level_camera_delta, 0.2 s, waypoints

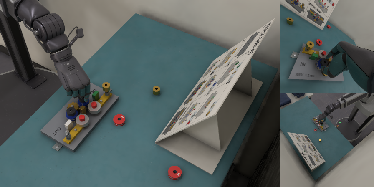R -177 818 667, -1 100 0, 61 1 -79, 12, tips 16 24 122, 15 70 123, 7 33 71, -8 28 65, -17 31 57. Base. Camera 890, 1 77 63, 100 -1 0

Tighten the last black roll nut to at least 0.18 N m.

R499500498501451498501t499500500i500501500m500501509r500501505l500501510 B499500500
